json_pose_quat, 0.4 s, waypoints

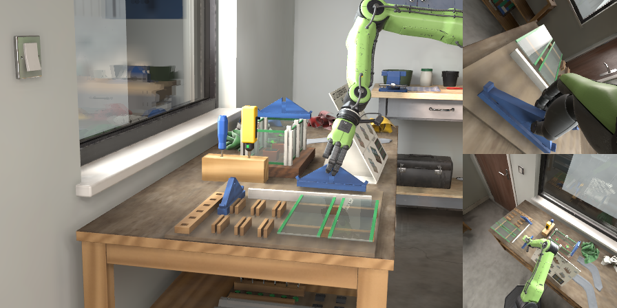R 469 -523 71, 5 -34 -94, 99 13 0, 10, tips 15 34 124, 24 59 125, 7 59 125, -10 38 61. Base. Camera 2168 -122 451, -91 -37 -19, -38 92 0
{"arm": {"position": [0.469, -0.523, 0.071], "rotation": [0.131, 0.651, 0.739, -0.113], "gripper": 0.010, "thumb": [0.015, 0.034, 0.124], "index": [0.024, 0.059, 0.125], "middle": [0.007, 0.059, 0.125], "ring": [-0.010, 0.038, 0.061]}, "base": [0.000, 0.000, 0.000]}

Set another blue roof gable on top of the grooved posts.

{"arm": {"position": [0.470, -0.523, 0.179], "rotation": [0.138, 0.650, 0.739, -0.107], "gripper": 0.000, "thumb": [0.016, 0.044, 0.121], "index": [0.023, 0.053, 0.124], "middle": [0.006, 0.053, 0.123]}}
